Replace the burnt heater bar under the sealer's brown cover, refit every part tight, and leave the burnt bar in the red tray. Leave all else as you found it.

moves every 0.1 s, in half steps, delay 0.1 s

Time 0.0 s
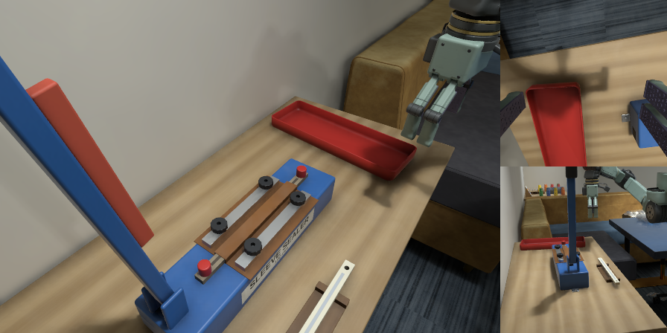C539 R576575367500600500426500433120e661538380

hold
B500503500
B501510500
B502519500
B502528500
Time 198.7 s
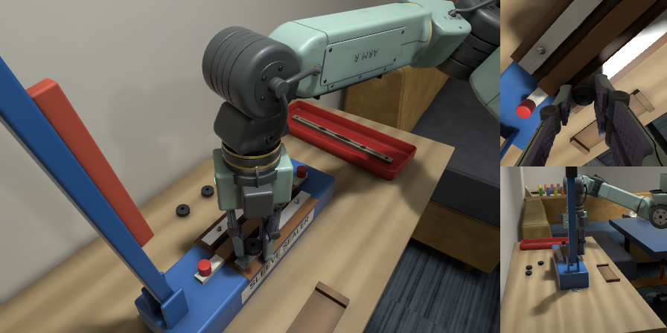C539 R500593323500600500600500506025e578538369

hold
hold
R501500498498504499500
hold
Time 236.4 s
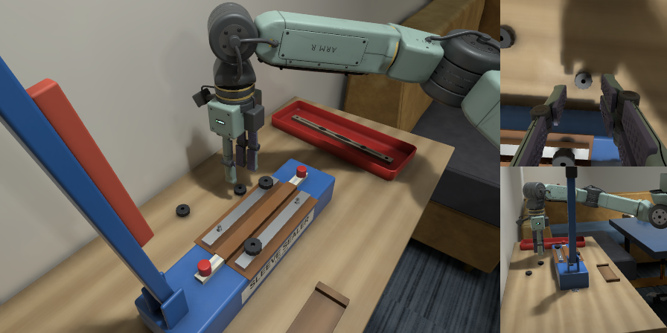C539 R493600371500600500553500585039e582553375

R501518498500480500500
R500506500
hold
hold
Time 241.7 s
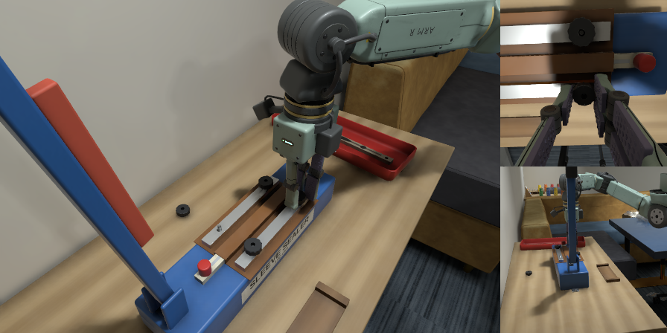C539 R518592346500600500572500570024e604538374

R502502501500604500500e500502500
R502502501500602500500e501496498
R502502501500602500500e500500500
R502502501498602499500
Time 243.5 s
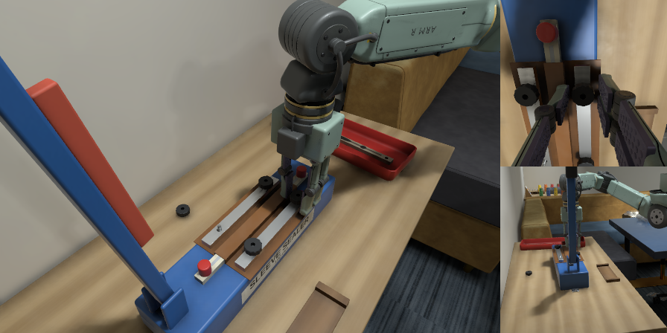C539 R518592346500600500583500444033e604538374

R500500500500388500500
R500500500500390500500
R500500500502388501500e495510502
R500500500502388501500
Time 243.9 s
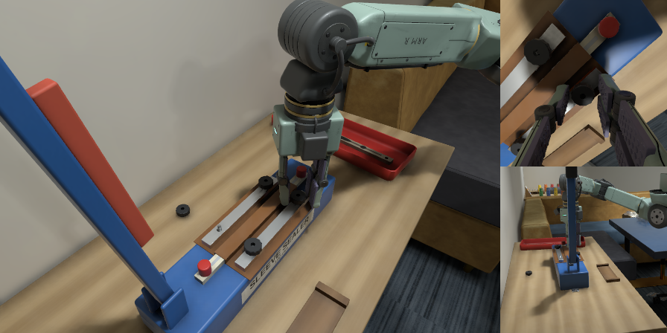C539 R518592346500600500597500523033e602548377

R500500500502386501500e501494498
R500502500500386500500e501494498
R500500500500390500500e497504501
R500500500500388500500e498498499
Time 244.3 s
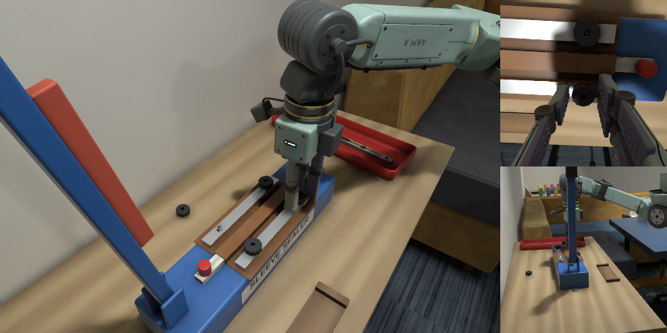C539 R518592346500600500549500587033e602547376

R500500500500388500500
R500498500500386500500e501494498
R500500500500386500500
R500500500502386501500e501494498
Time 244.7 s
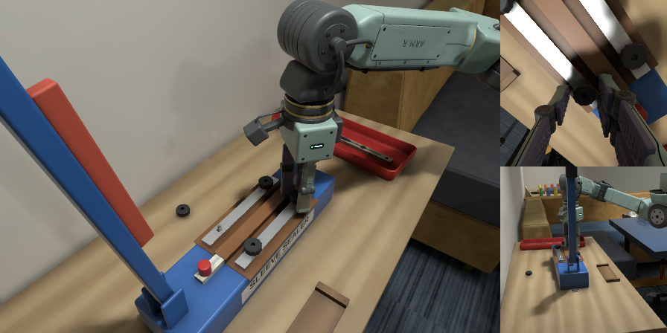C539 R518592346500600500469500595033e602548377

R500500500500390500500e503494499
R500498500500388500500e500500500
R500500500500388500500e500500500
R500500500500386500500
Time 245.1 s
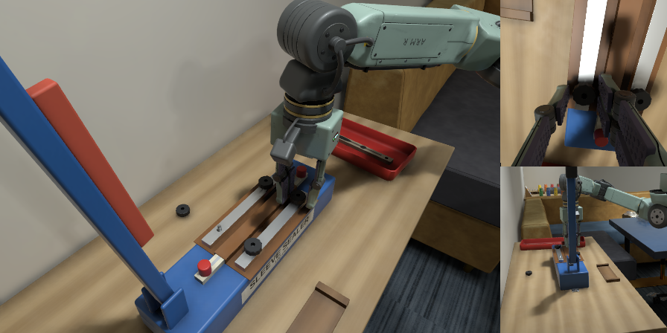C539 R518592346500600500409500541033e602548377

R500500500500386500500e503494499
R500500500500388500500
R500500500502390501500e503496499
R500500500500388500500e503496499
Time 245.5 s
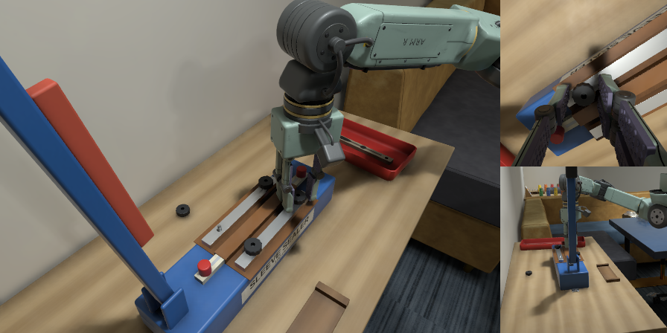C539 R518592346500600500408500461033e602548377

R500500500500388500500e500500500
R500500500500388500500e503494499
R500500500500388500500
R500498500500396500483
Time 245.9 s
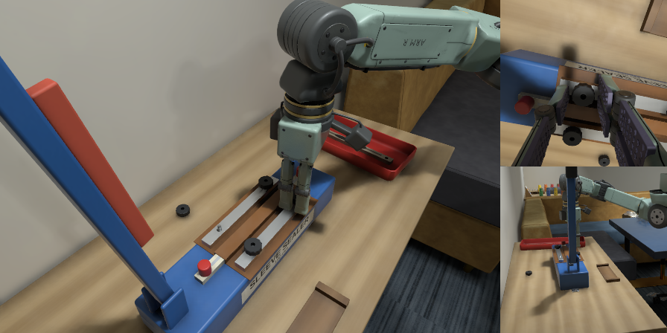C539 R518592346500600500467500406033e602547376

R500500500500432500500
R500502500500470500500
hold
hold
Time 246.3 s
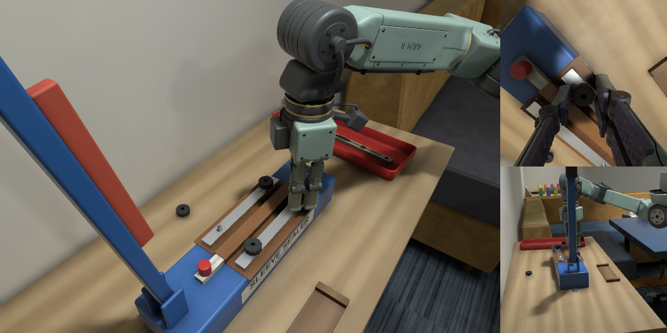C539 R518592347500600500519500402025e601552377

R500500500500500500500
hold
hold
R501500498500546500500
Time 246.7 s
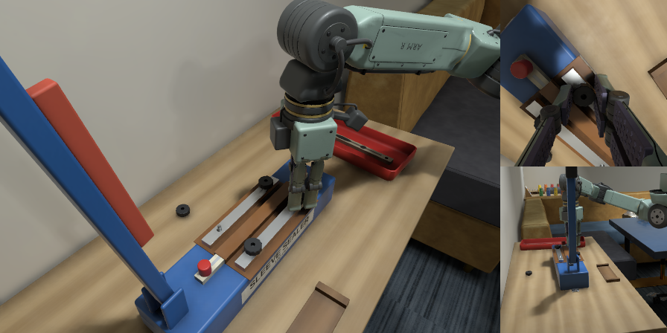C539 R518592347500600500520500402024e601552377

R501500498500594500500
R500500500500612500500e512456488
R500500500500612500500
R500500500500614500500
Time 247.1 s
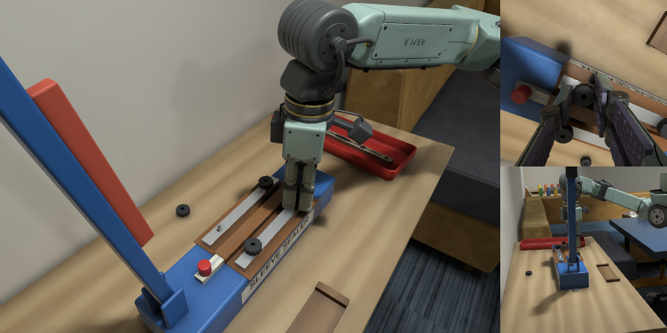C539 R518592346500600500467500406024e602546376

R500500500500612500500
R500500500500614500500e503482495
R500500500500612500500
R500500500500612500500e501496498
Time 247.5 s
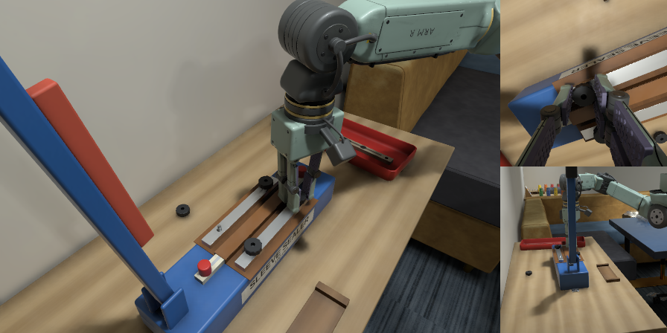C539 R518592346500600500408500462024e604539374

R500500500500614500500e500500500
R500500500498614499500e499504502
R502500501500614500500e503498499
R502500501500612500500e502504501
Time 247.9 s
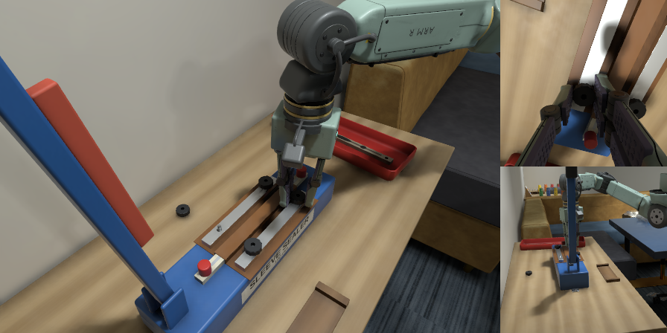C539 R518592346500600500410500543024e604538374

R502500501500616500500e502500501
R502500501500614500500e502502501
R502500501500614500500e503498499
R502500501498614499500e502502501
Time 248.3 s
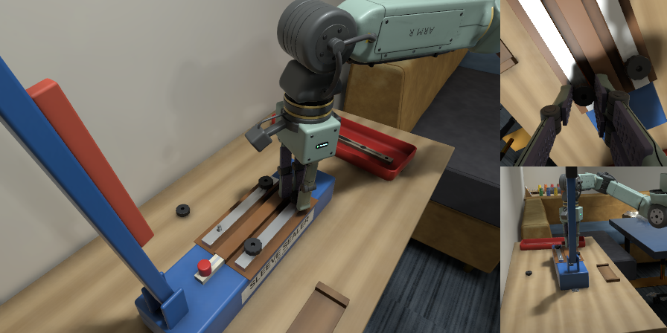C539 R518592346500600500470500596024e604538374

R503500499498612499500e502500501
R503500499498612499500e500500500
R503500499498614499500e502500501
R503500499498612499500e501506503
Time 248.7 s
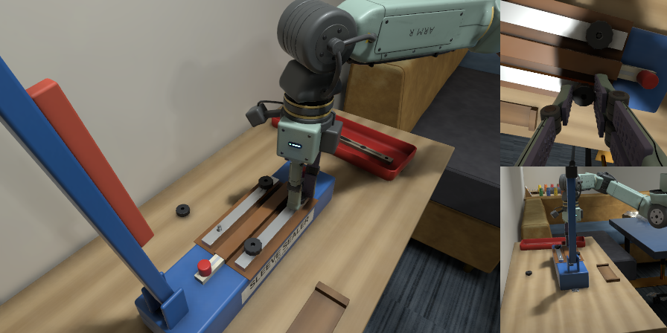C539 R518592346500600500551500586024e604538373

R503500499498614499500e502502501
R503500499498614499500e502504501
R501500498498614499500e500500500
R501500498500614500500e499504502
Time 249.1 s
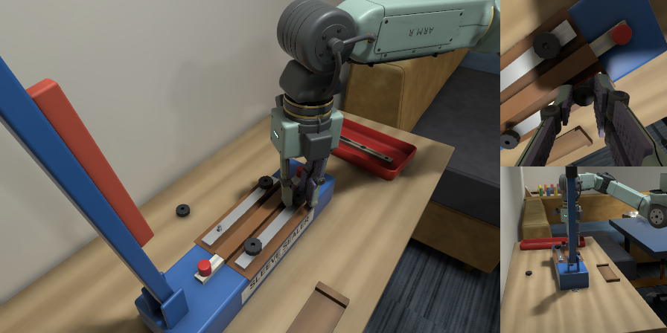C539 R518592347500600500598500520024e604538373

R501500498500612500500e502500501
R501500498500614500500
R501502498499608502510
R501500498499566502509
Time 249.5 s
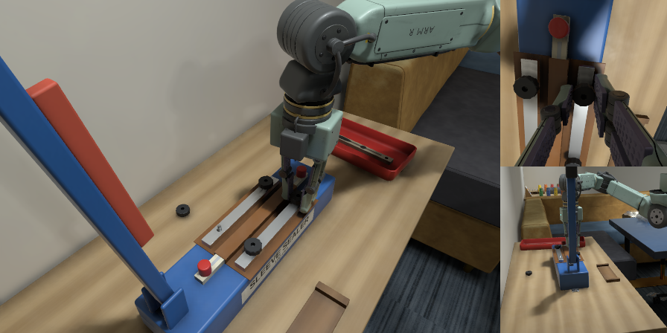C539 R518592347500600501580500440024e604536373

R500500500500526500500
hold
hold
R500500500
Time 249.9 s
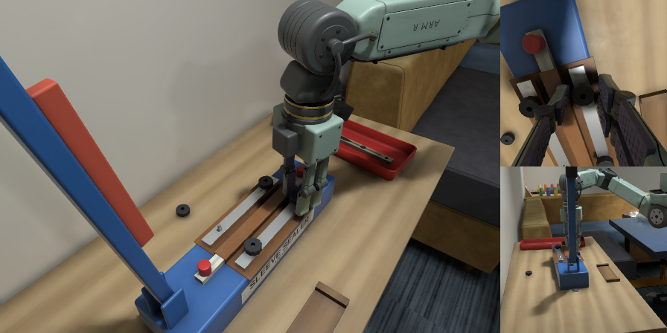C539 R518592346500600500559500419033e605533371

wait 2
R500500500500454500500e497526512
R500500500500408500500
R500500500500390500500
R500500500500388500500
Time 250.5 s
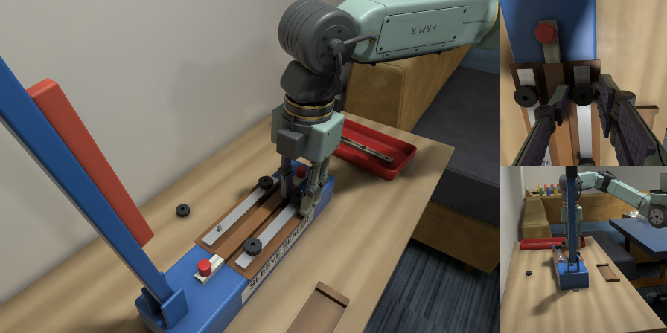C539 R518592346500600500582500443033e605537373

R501500498500386500500
R500502500500386500500e487546514
R500500500500388500500
R500500500500388500500e497510503
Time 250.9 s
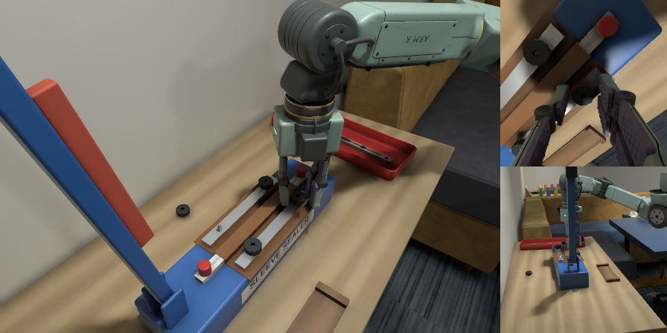C539 R518592346500600500598500522033e603546376

R500500500502386501500
R500500500502388501500e502488496
R500500500500390500500
R500500500500388500500e501494498
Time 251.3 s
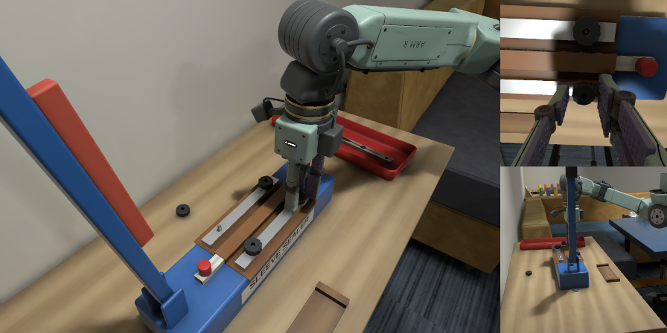C539 R518592346500600500550500587033e602548377

R500500500500386500500e500500500
R500500500502388501500e500502500
R500500500500390500500e501494498
R500500500500390500500
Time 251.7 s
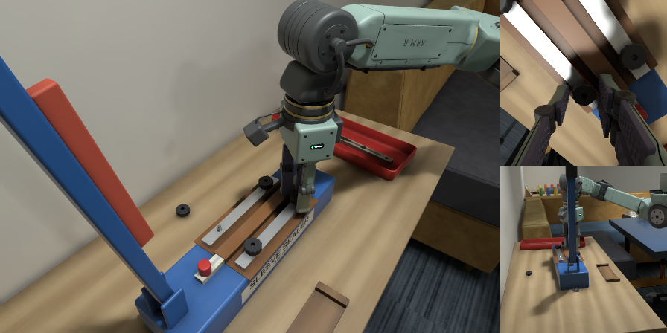C539 R518592346500600500469500595033e602548377

R500498500500388500500e500498500
R500502500500386500500e500500500
R500500500500388500500e501494498
R500500500500388500500e500500500
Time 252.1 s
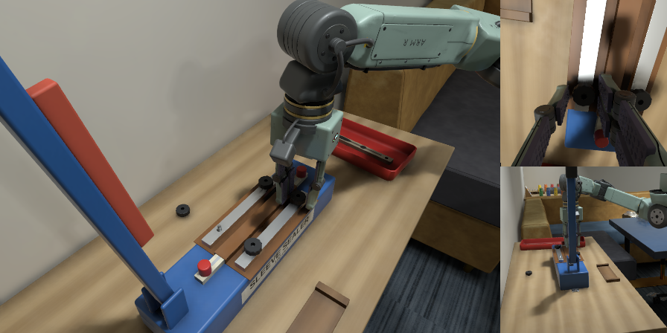C539 R518592346500600500409500542033e602548377

R500500500502388501500e499506502
R500500500500386500500e498498499
R500500500500388500500
R500500500500388500500e503494499
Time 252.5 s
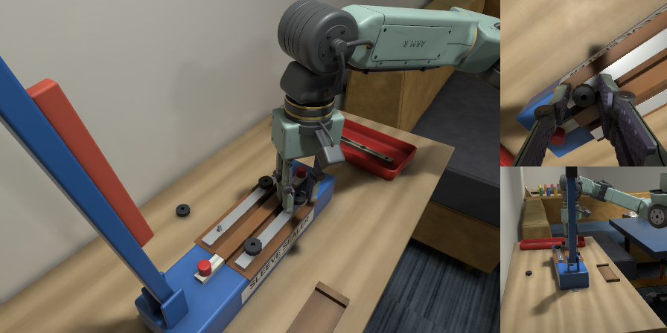C539 R518592346500600500408500462033e602548377

R500500500500388500500e501494498
R500498500502388501500
R500500500500386500500
R500502500500394500483
